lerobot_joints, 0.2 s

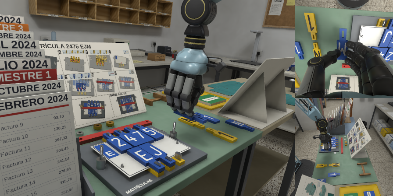R joints 12 37 22 119 -29 29 -72, 618 58 116, 0 -1 -100, -25 97 -1, 12, tips 0 -21 176, 30 14 178, 0 14 179, -30 14 179. Torso joints 625. Base. Camera 97 511 335, 82 -49 -29, -49 -87 9
{"j1.pos": 12.1, "j2.pos": 36.9, "j3.pos": 22.1, "j4.pos": 119.5, "j5.pos": -29.3, "j6.pos": 28.6, "j7.pos": -72.2, "grip.pos": 8, "thumb_x.pos": 0.0, "thumb_y.pos": -20.9, "thumb_z.pos": 176.5, "index_x.pos": 30.3, "index_y.pos": 14.4, "index_z.pos": 178.2, "middle_x.pos": 0.0, "middle_y.pos": 14.0, "middle_z.pos": 178.9, "ring_x.pos": -30.3, "ring_y.pos": 14.0, "ring_z.pos": 178.6, "t1.pos": 624.7, "forward.pos": 0.0, "left.pos": 0.0, "turn_left.pos": 0.0}

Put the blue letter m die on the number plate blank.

{"j1.pos": 7.0, "j2.pos": 35.1, "j3.pos": 22.3, "j4.pos": 122.2, "j5.pos": -28.4, "j6.pos": 27.9, "j7.pos": -67.0, "grip.pos": 0, "thumb_x.pos": 0.0, "thumb_y.pos": 12.5, "thumb_z.pos": 159.4, "index_x.pos": 30.3, "index_y.pos": -2.7, "index_z.pos": 170.7, "middle_x.pos": 0.0, "middle_y.pos": -4.2, "middle_z.pos": 170.6, "ring_x.pos": -30.3, "ring_y.pos": -4.3, "ring_z.pos": 170.5, "t1.pos": 624.7, "forward.pos": 0.0, "left.pos": 0.0, "turn_left.pos": 0.0}
